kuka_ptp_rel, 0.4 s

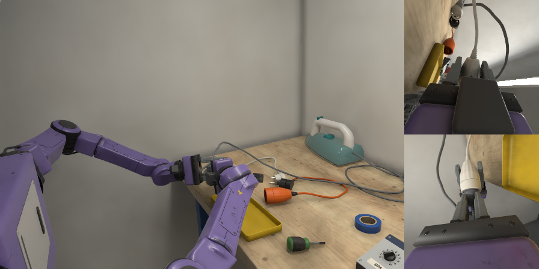R joints 67 -10 119 51 94 50 19, 570 275 115, 5 96 -26, -3 -26 -96, 18. L joints 103 76 49 97 79 -43 -44, 624 338 93, 84 -54 9, 7 28 96, 45. Torso joints 722. Camera 260 -576 529, 30 90 -31, 93 -35 -9

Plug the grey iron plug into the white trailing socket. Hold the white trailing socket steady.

R: PTP_REL {A1 0.00, A2 0.47, A3 -0.08, A4 0.66, A5 -0.19, A6 0.03, A7 0.45}
R: GRIP(46.2)
L: PTP_REL {A1 0.04, A2 0.04, A3 0.00, A4 0.08, A5 -0.01, A6 0.06, A7 -0.07}
L: GRIP(35.6)
